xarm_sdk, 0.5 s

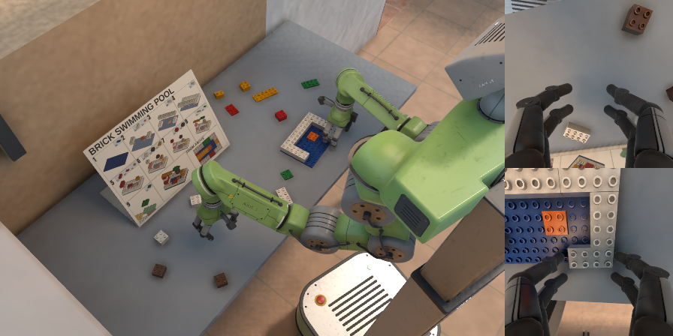R 478 -111 26, 0 0 -100, 39 -92 0, 73, tips 18 -44 147, 18 45 147, -18 43 147, -18 -43 147. L 370 428 70, 0 0 -100, -9 100 0, 50, tips 19 33 146, 18 -33 146, -18 -33 146, -18 33 147. Base. Camera -191 667 1249, 48 -31 -82, -54 -84 0
right.set_servo_cartesian([478.0, -111.0, 25.8, -180.0, -0.1, 22.9])
right.set_gripper_position(491)
right.move_thumb(18.5, -43.8, 146.5)
right.move_index(18.4, 45.0, 146.5)
right.move_middle(-18.4, 43.2, 146.8)
right.move_ring(-18.4, -43.0, 146.7)
left.set_servo_cartesian([370.4, 427.7, 69.7, -179.8, -0.1, -174.8])
left.set_gripper_position(336)
left.move_thumb(18.8, 33.1, 146.4)
left.move_index(18.4, -32.7, 146.2)
left.move_middle(-18.4, -32.6, 146.2)
left.move_ring(-18.4, 32.8, 146.8)
base.move(0.0, 0.0, 0.0)

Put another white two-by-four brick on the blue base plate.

right.set_servo_cartesian([477.9, -110.9, 48.1, -180.0, -0.1, 22.9])
right.set_gripper_position(483)
right.move_thumb(18.5, -43.2, 147.3)
right.move_index(18.4, 44.1, 146.6)
right.move_middle(-18.4, 43.1, 147.0)
right.move_ring(-18.4, -42.9, 147.0)
left.set_servo_cartesian([370.5, 427.7, 69.5, -179.8, 0.0, -174.8])
left.set_gripper_position(338)
left.move_thumb(18.8, 33.2, 146.1)
left.move_index(18.4, -33.0, 146.2)
left.move_middle(-18.4, -32.9, 146.2)
left.move_ring(-18.4, 32.9, 146.0)
